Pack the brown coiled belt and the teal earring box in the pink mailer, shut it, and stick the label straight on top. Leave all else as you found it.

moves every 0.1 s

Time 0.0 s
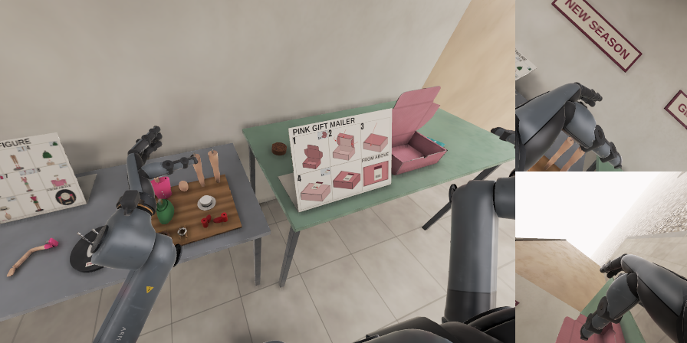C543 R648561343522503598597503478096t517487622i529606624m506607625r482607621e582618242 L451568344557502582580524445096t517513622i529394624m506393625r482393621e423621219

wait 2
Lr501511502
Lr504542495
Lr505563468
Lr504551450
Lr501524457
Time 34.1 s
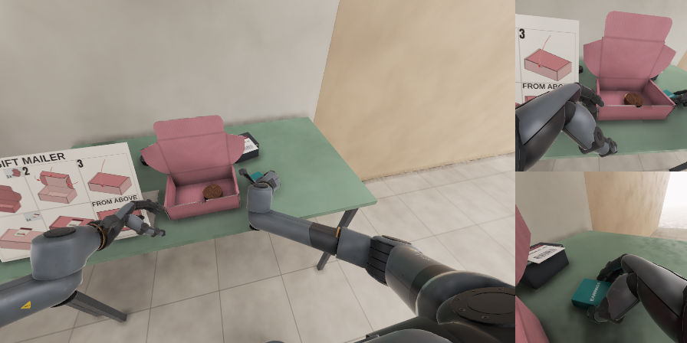C543 R502647390463574556581496559052t517513624i527581625m506581625r487540567e571606295 L429623331559576527544498410070t517497624i527411625m506410624r487460567e371550225

R499502500t502518497i500494499m500496498
Rt501518497i499491500m500494499r500500497
R500500500t501519497i499487499m500490499r500500497
R500495500i499486499r500500497
R500487500r500500497
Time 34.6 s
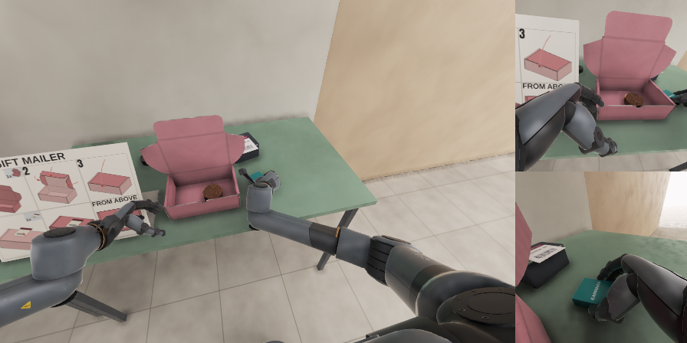C543 R502647389462574555581497559049t516516623i527581625m506581624r487540562e571606294 L429623331559576527544498410070t517497624i527411625m506410624r487460567e371550225

R501478500t502519497i499488499r500500497
R501472499e507493505
R501468499r500501497e506492507
R500468500e504493506
R500479500
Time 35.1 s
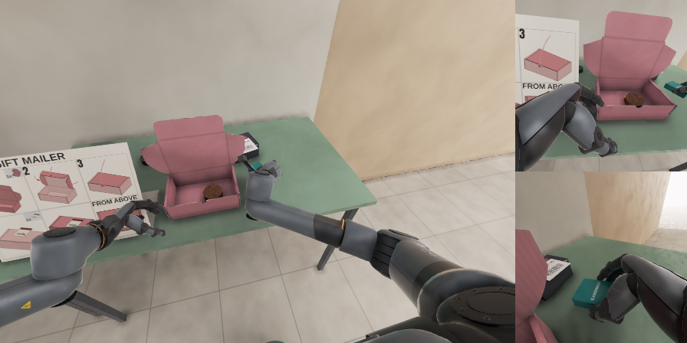C543 R502632389462574555581497559049t516515623i527581625m506581624r487541558e573603297 L429623331559576527544498410070t517497624i527411625m506410624r487460567e371550225

Rt503520497r500501499
hold
hold
hold
R499499500500492499500
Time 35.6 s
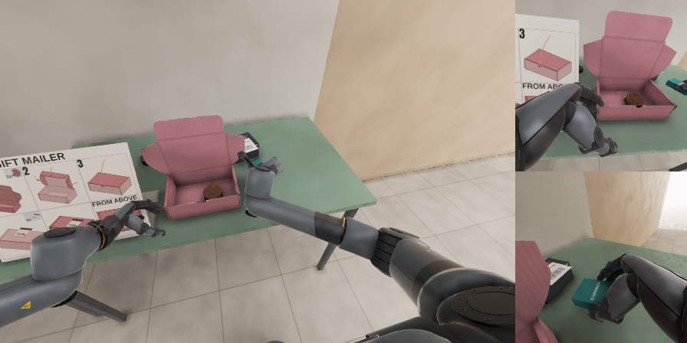C543 R502630389462574555581497559049t517515624i527581625m506581624r487542557e574603297 L429623331559576527544498410070t517497624i527411625m506410624r487460567e371550224

R498497499499484497500
R499496498499481496500
R499496498499481496500
R499497499499482496500e521486501
R499497499499482497500
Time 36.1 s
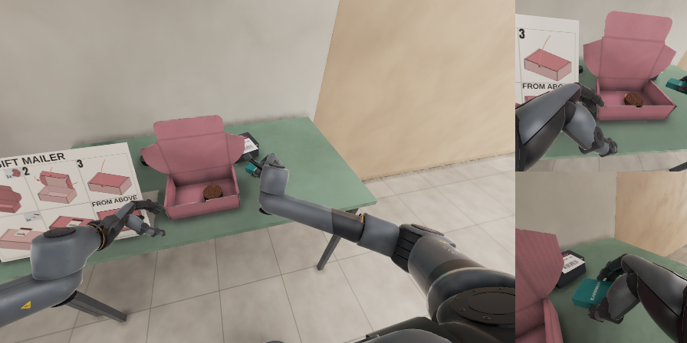C543 R501629388452578540558493582049t517515624i527581625m506581624r487542557e584597297 L429623331559576527544498410070t517497624i527411625m506410624r487460567e371550225

R498497499498481497500
R499497499498481496500
R499496498499481496500
R498496498499481497500e514479506
R493494497499481497500
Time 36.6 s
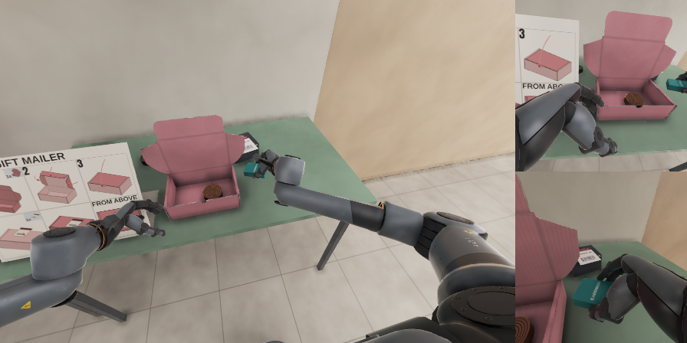C543 R500627387446582520525493597049t517515624i527581625m506581624r487542557e592588299 L429623331559576527544498410070t517497624i527411625m506410624r487460567e371550225

R488491494498482496500
R479487490498482496500
R470484487499482496500
R461487486499485497500e485488518
R455491486499487498500e477493520
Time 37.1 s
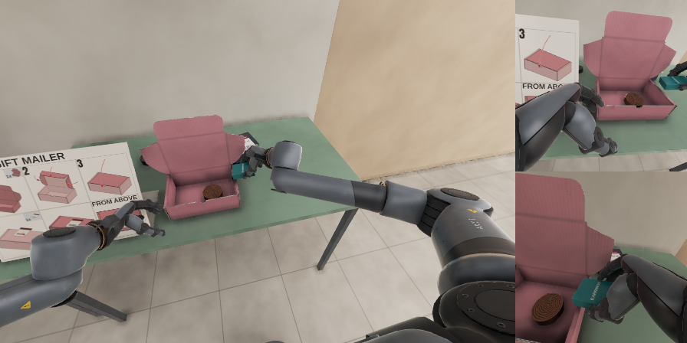C543 R486621381448585501492494600049t517515624i527581625m506581624r487542557e590579306 L429623331559576527544498410070t517497624i527411625m506410624r487460567e371549225

R450495488499489498500e470498520
R448499490499491498500e463502519
R446500491500491498500e460503517 L500500500
R446501491500491499500e458502515
R446501490500492499500e457500513
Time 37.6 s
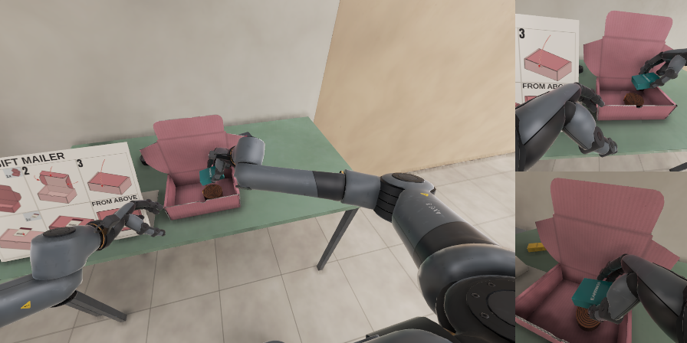C543 R458620374451587490474496596049t517515624i527581625m506581624r487542557e571579316 L429623331559576527544498410070t517497624i527411625m506410624r487460567e371549224

R449503491500492498500
R457509492500494499500
R466517494500495499500
R480528497500497500500
R491536498500499500500
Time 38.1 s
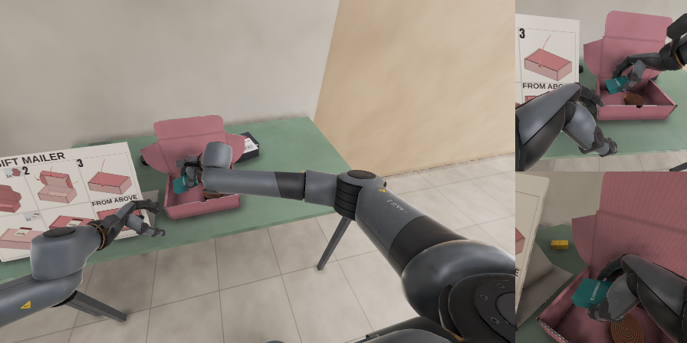C543 R437627371455588485463497593049t517515624i527581625m506581624r487542557e552581318 L429623331559576527544498410070t517497624i527411625m506410624r487460567e371549225

R498537499
R500533500
R501526500e495508495
R501518500t502515498i499491499m500494499r500501500
R500509500t501505500i500497500m500498500r500501500
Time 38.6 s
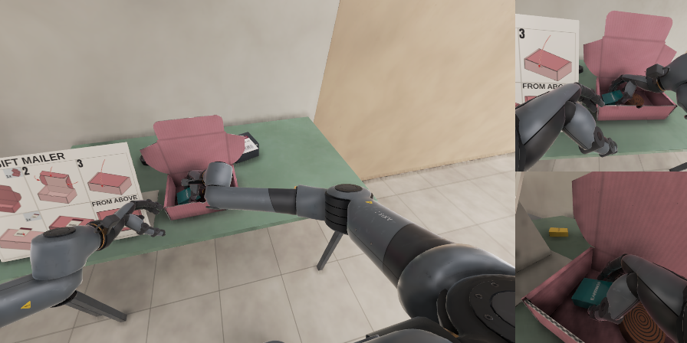C543 R437643370455588485463497593049t517515624i527581625m506581624r486542557e548587314 L429623331559576527544498410070t517497624i527411625m506410624r487460567e371550225

Rt500499500i500501500m500501500r500499500
Rt500499500i500501500m500501500r500499500
Rt500499500i500502500m500502500
R500500500500499500500t500498500i500502500m500502500
Rt500493500i501506500m500505500r500500502
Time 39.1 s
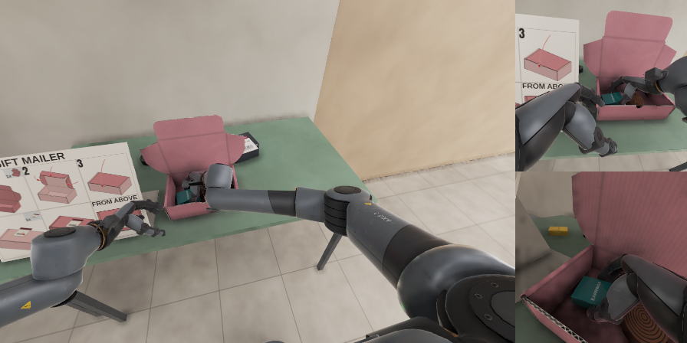C543 R437644370455588485463497593055t517512624i527583625m506583625r487542557e548588314 L429623331559576527544498410070t517497624i527411625m506410624r487460567e371550225

R501499501500500500500t500493500i501506500m500506500r500499505
Ri500503500m500504500r500499505
Rm500501500r500499506
R500497499r500499505
R500479499
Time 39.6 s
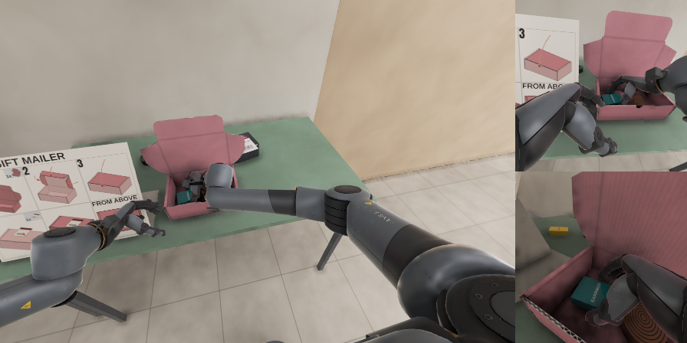C543 R437644370455588484463497593067t517505624i527588625m506588625r487540564e548587314 L429623331559576527544498410070t517497624i527411625m506410624r487460567e371550225

R501459498r500500502
R503450498t500505500i500498500m500498500
R505450498501501499500t500502500e513478511
R508450499502501498500i500499500e513476511
R512451500503501497500t500507500i500496500m500495500r500500498e514477509
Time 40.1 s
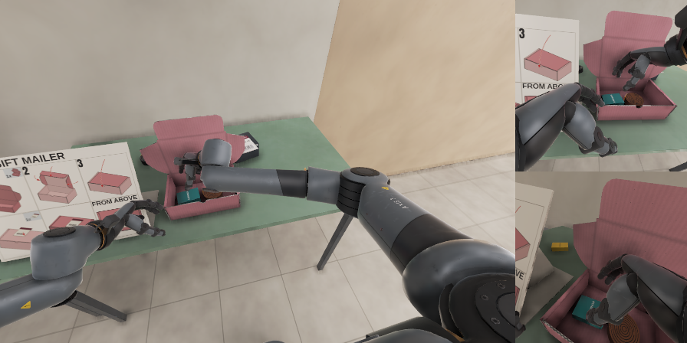C543 R439619370456589487464496593062t517508624i527587625m506586625r487540566e554577320 L429623331559576527544498410070t517497624i527411625m506410624r487460567e371549225

R514453501503501497500t500504500i500495500r500500501e514477507
R516452502503502497500t500504500m500495500r500500501e514477506
R517452502504502497500t500503500i500495500m500495500e513476506
R517452502504502497500t500506500i500495500m500495500e513475505
R516452502504502496500t500503500i500495500m500495500
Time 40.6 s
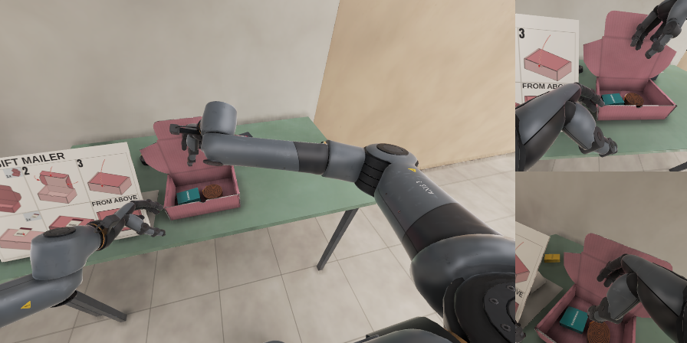C543 R448593371460591494467491594048t517515624i526579625m506579625r487540567e562565323 L429623331559576527544498410070t517497624i527411625m506410624r487460567e371550225

R515454503504502496500t500504500i500495500m500495500 L502499503
R512460507505502495500t500504500i500495500m500495500 L509497519501502499500
R508467513507503494500i500495500m500495500 L517495537502503498500
R504476522509504492500t500504500i500495500m500496500 L522495546502504498500
R502484527510505491500t500501500i500499500m500499500 L523494548501504498500
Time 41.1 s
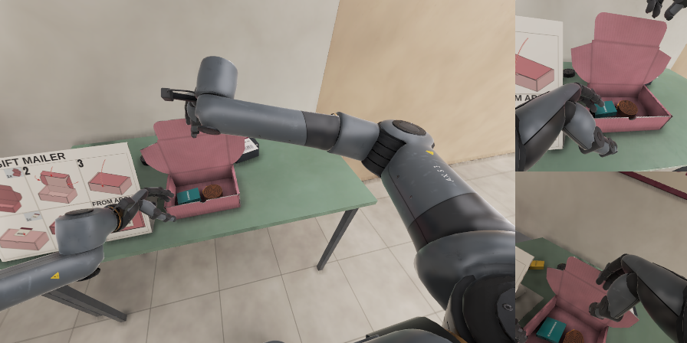C543 R453574377470595508470483594035t517520624i526572625m506571625r487540567e561554325 L435621344562574526540499408070t517497624i527411625m506410624r487460567e372555236

R506490528511505491500t500506499i500497499m500497499r500500499e489486502 L522494547501504498500e510507544
R513493527511505492500t500502500i500499500m500499500r500500499e496489501 L522493545502504498500e513506543
R526496527509505493500t500505499i500497499m500498499e508494499 L525493542502503498500e516505542
R535499526508504494500t501510498i500495499m500496499r500500498e517496498 L529494538502503499500
R541500525508503494500t500499500i500501500m500501500r500500501 L537497529
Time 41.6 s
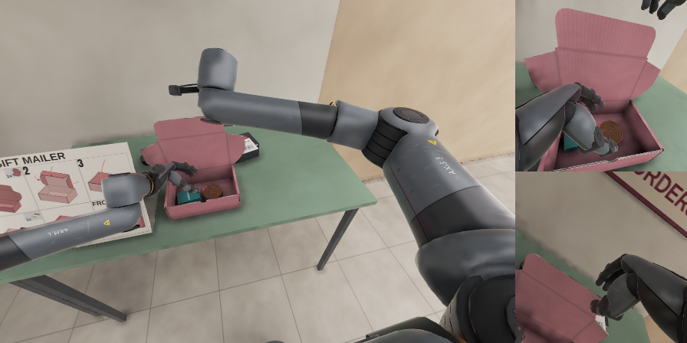C543 R464571393485595527475470592025t517527623i525568624m506568624r487540566e562549325 L449618367567571523533499405070t517497624i527411625m506410624r487460567e380558260

R540500522507503495500t500497501m500502501 L541499518501500500500
R524501513504502497500i500503501 L528498508
R508500504
R498500499
L497500499
